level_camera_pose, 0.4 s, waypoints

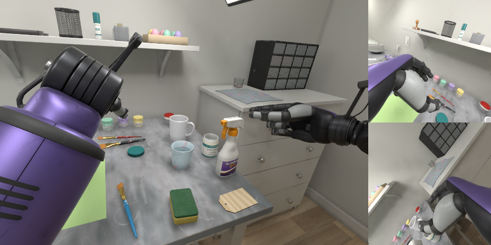R 290 221 656, -94 14 32, 34 14 93, 53, tips 26 26 218, 27 134 219, 11 77 130, -18 70 115, -37 68 105. L -241 206 561, 12 62 78, 94 17 -28, 91, tips 27 -23 218, 41 -140 219, 11 -141 219, -17 -70 115, -38 -68 104. Camera 435, 3 39 92, 100 -6 0
R572555414406514532534514593053t500500500i500500500m500500500r500500500l500500500 L440551390512562578594517472091t500500500i500500500m500500500r500500500l500500500

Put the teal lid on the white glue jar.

R569569416406530518521507598049t500504500i499500500r500501500l500500499 L453565407510590543589511457091i500499500r499500501
